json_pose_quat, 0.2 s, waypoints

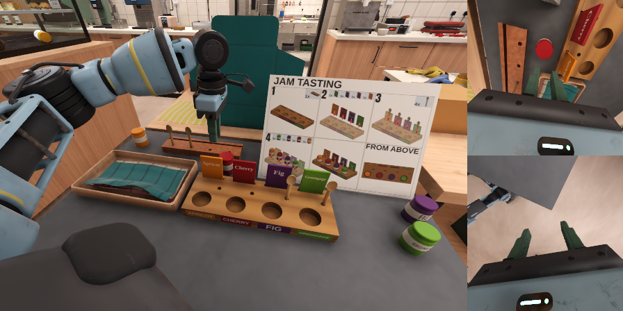R 358 -330 164, 1 0 -100, 91 -41 1, 60. L 529 386 139, -1 0 -100, -88 -48 1, 22. Base. Head 40 38. Camera 216 56 420, 60 51 -62, 64 -77 0
{"right": {"position": [0.358, -0.330, 0.164], "rotation": [0.002, 0.841, 0.541, 0.006], "gripper": 0.060}, "left": {"position": [0.529, 0.386, 0.139], "rotation": [0.001, 0.860, -0.510, -0.004], "gripper": 0.022}, "base": [0.000, 0.000, 0.000], "head": [0.699, 0.663]}

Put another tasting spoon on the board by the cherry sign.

{"right": {"position": [0.358, -0.330, 0.165]}, "left": {"position": [0.533, 0.425, 0.136], "rotation": [0.000, 0.860, -0.510, -0.004], "gripper": 0.023}}
